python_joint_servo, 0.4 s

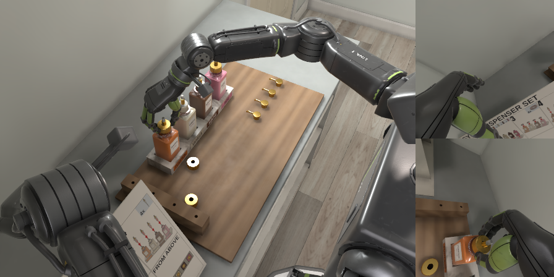R joints 89 28 -84 76 90 -58 -4, 592 -50 161, -1 0 -100, 62 79 0, 27, tips 14 26 124, 24 68 125, 6 69 125, -10 41 58, -21 40 53. L joints -12 125 36 95 112 -70 25, 467 355 411, 0 0 -100, -100 0 0, 96, tips 15 12 123, 21 -106 124, 4 -106 125, -13 -107 122, -28 -104 102. Torso joints 441. Base. Camera 158 455 920, 32 -54 -78, -86 -51 -1
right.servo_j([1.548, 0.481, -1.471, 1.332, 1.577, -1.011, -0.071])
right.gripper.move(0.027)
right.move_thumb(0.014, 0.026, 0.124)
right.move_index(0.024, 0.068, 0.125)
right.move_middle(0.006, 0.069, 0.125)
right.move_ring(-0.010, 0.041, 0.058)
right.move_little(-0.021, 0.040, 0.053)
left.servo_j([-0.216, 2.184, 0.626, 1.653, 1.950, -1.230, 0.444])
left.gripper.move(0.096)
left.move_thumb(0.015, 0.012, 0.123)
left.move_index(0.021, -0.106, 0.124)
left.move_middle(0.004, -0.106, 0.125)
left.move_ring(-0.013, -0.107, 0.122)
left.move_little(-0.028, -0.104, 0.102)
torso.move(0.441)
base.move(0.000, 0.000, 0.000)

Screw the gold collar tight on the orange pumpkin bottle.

right.servo_j([1.628, 0.433, -1.599, 1.505, 1.110, -1.171, 0.975])
right.gripper.move(0.012)
right.move_thumb(0.018, 0.053, 0.115)
right.move_index(0.022, 0.056, 0.122)
right.move_middle(0.005, 0.054, 0.120)
right.move_ring(-0.011, 0.042, 0.056)
right.move_little(-0.021, 0.041, 0.051)
left.servo_j([-0.219, 2.186, 0.626, 1.651, 1.950, -1.228, 0.444])
